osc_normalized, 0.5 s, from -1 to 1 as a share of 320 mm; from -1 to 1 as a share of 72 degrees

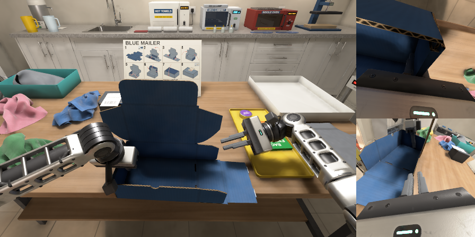R 521 -152 878, -7 95 -31, 84 23 49, 12. L 471 167 826, 39 -2 -92, 4 100 0, 9. Base. Camera 127 0 1270, 80 0 -59, 0 -100 0

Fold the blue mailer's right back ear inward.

[0.025, 0.005, -0.024, -0.146, -0.423, 0.151, 0.91, 0.000, 0.000, 0.000, 0.000, 0.000, 0.000, 1.00, 0.000, 0.000, 0.000]
